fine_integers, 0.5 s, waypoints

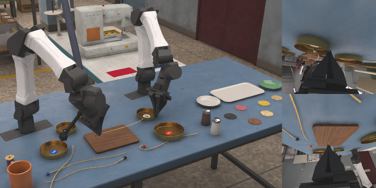R 339 -134 59, -4 62 -78, -99 -11 -3, 0. L 301 175 21, 24 -59 -77, 92 40 -2, 2. Camera 1367 -749 782, -71 56 -43, 61 79 1
33934,-13442,5950,-19498,17179,6441,0,30099,17498,2074,13745,21147,-5165,197

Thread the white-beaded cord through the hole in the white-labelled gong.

33911,-13878,4721,-19523,17168,6474,0,30093,17498,2073,13757,21126,-5181,0
